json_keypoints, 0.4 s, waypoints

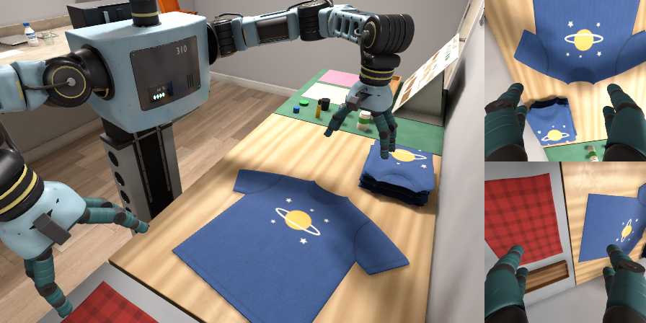R 411 -378 237, 13 31 -94, -2 95 31, 112, tips 19 -66 131, 19 66 131, -19 66 131, -19 -66 131. L 556 162 232, 0 0 -100, -100 4 0, 112, tips 19 66 131, 19 -66 131, -19 -66 131, -19 66 131. Base. Camera 728 -447 584, -52 62 -58, 76 65 0
{"right": {"points": [395.7, -415.3, 350.4, 412.5, -440.9, 217.0, 409.5, -315.6, 257.6], "thumb": [18.6, -65.9, 131.1], "index": [18.6, 65.7, 131.2], "middle": [-18.6, 65.7, 131.2], "ring": [-18.6, -65.7, 131.2]}, "left": {"points": [556.1, 161.5, 351.9, 490.2, 164.6, 231.9, 621.8, 158.9, 231.9], "thumb": [18.6, 66.1, 131.0], "index": [18.6, -66.1, 131.1], "middle": [-18.6, -66.1, 131.1], "ring": [-18.6, 66.1, 131.0]}, "base": [0.0, 0.0, 0.000]}

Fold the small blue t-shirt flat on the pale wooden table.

{"right": {"points": [469.1, -381.4, 243.9, 504.2, -367.5, 112.3, 443.4, -267.5, 172.6]}, "left": {"points": [556.1, 161.4, 351.6, 490.6, 164.2, 231.5, 622.2, 159.2, 231.7]}, "base": [0.2, 0.1, 0.000]}
